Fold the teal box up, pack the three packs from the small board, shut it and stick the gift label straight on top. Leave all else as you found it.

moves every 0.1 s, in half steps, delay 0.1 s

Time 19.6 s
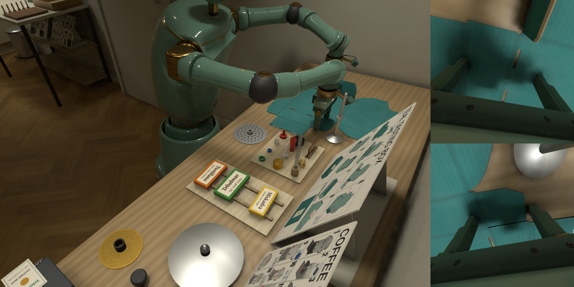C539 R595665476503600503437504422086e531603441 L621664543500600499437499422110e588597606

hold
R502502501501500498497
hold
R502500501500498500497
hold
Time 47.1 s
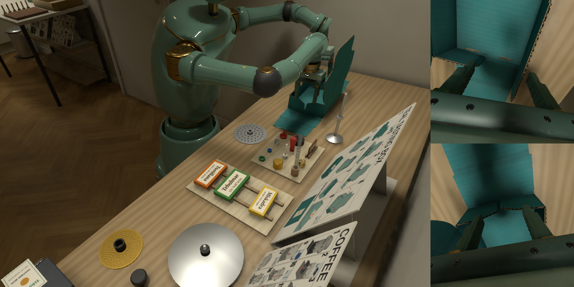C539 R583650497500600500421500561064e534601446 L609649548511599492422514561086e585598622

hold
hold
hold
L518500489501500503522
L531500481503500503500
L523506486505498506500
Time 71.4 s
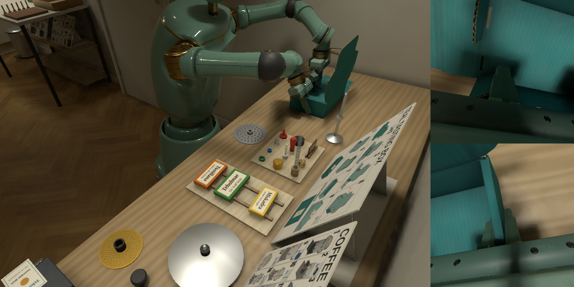C539 R590663495539586467437498422009e537592453 L608656540507600495438500422000e587591611

L520452502
L508484501
hold
hold
hold
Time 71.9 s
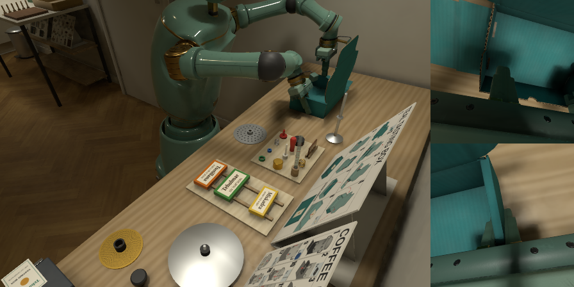C539 R590663495539586467437498422009e537592453 L613644539507600495438500422000e587586610

hold
L526494523499500504540
L554488549497500510500
L563492560494500511500
L560498561495500509500
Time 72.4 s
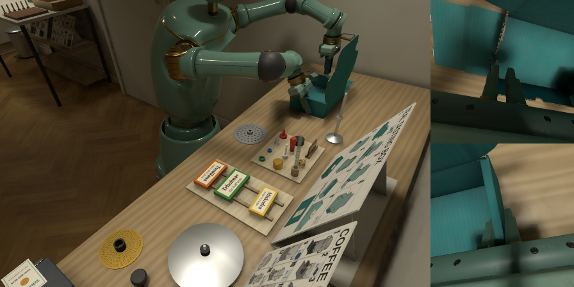C539 R590663495539586467437498422009e537592453 L618643544503600493438497422028e586587613

L558504561498500508500
L558512561498500508500
L555524559497500510500
L551534556495500509500
L540552546496500507500
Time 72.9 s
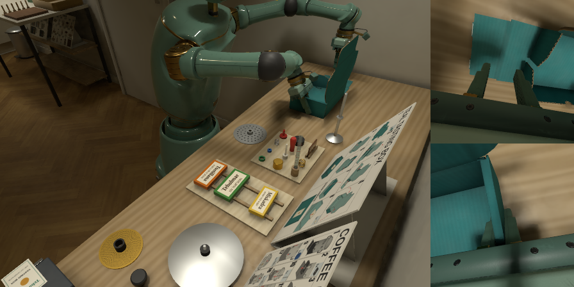C539 R590663495539586467437498422009e537592453 L635645561494599489438488422040e586592617

L527562534498500508500
L515544517
hold
hold
hold
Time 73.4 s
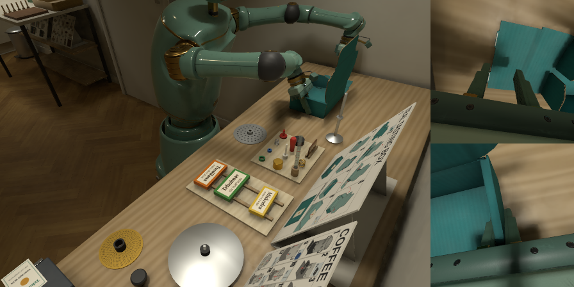C539 R590663495539586467437498422009e537592453 L641655568489598486439482423040e587599615

hold
hold
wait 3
R501510498502500492500e498502493 L503508497494498505500
R503508499508500488500e494496486 L506518495491498508500e504508489
Re496496492 L504530495e501512490
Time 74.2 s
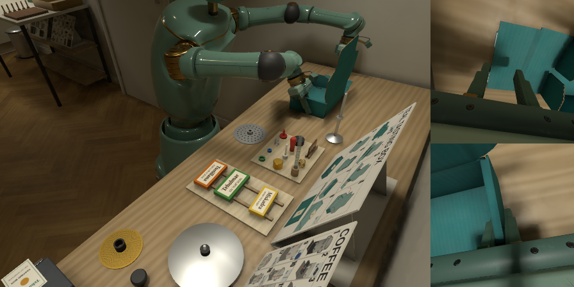C539 R590663495541586468437501422009e537592453 L641656568488598485440481423040e587599614

R503508499500500494500 L499536496e499516496
L492526491
L490508486
L493498489
L494494492
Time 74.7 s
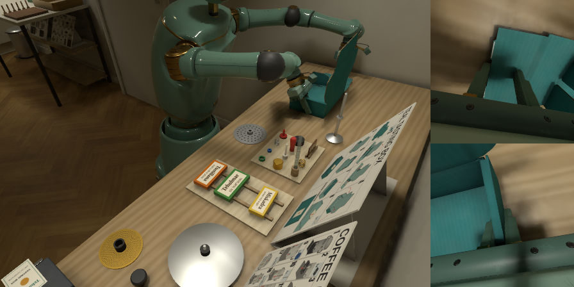C539 R590663495543585471438505422009e536591451 L641662566486598483440478423041e587602613

R503508499494500498500 L491474489497500501500
R503508499492500499500 L488454484
R503508499491500501500 L484446476
R502508501491500501500 L482448471
L479444468
